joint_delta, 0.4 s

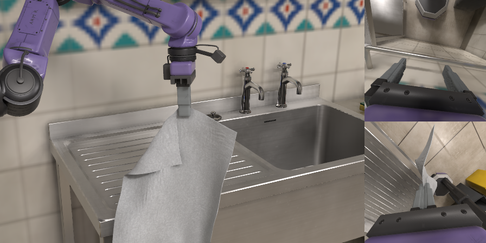R joints 144 20 -113 112 -164 81 -34, -24 -613 286, -10 1 -99, -84 54 9, 2. L joints 137 -7 41 56 11 -104 70, 552 -6 351, 0 0 -100, 0 100 0, 94. Torso joints 839. Camera -1068 -110 683, 85 -40 -34, -43 -90 0

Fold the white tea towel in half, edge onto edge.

R589643420381489564221498 L501500500500500499501500
